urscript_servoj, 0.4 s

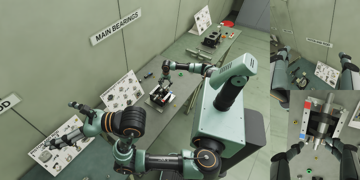R joints -7 58 96 58 -88 7, 388 -505 201, -4 1 -100, 100 -5 -4, 56, tips 0 -38 145, 12 35 146, -12 35 147. L joints 77 16 118 1 -115 91, 556 350 878, 95 25 -17, 25 -97 -6, 126, tips 0 75 145, 12 -74 147, -12 -74 147. Torso joints 919. Base. Camera 226 481 1315, 28 -58 -77, -93 -36 -7
servoj([-0.1210, 1.0060, 1.6678, 1.0124, -1.5378, 0.1284]) # right
rq_move(141) # right
set_thumb([0.000, -0.038, 0.145]) # right
set_index([0.012, 0.035, 0.146]) # right
set_middle([-0.012, 0.035, 0.147]) # right
servoj([1.3382, 0.2748, 2.0651, 0.0189, -2.0046, 1.5816]) # left
rq_move(0) # left
set_thumb([0.000, 0.075, 0.145]) # left
set_index([0.012, -0.074, 0.147]) # left
set_middle([-0.012, -0.074, 0.147]) # left
set_torso([0.919])
set_base([0.000, 0.000, 0.0000])

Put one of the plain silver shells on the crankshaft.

servoj([-0.1857, 1.1416, 1.4376, 1.1952, -1.4990, -0.6682]) # right
rq_move(182) # right
set_thumb([0.000, -0.028, 0.146]) # right
set_index([0.012, 0.025, 0.147]) # right
set_middle([-0.012, 0.025, 0.147]) # right
servoj([1.3383, 0.2750, 2.0642, 0.0186, -2.0040, 1.5815]) # left
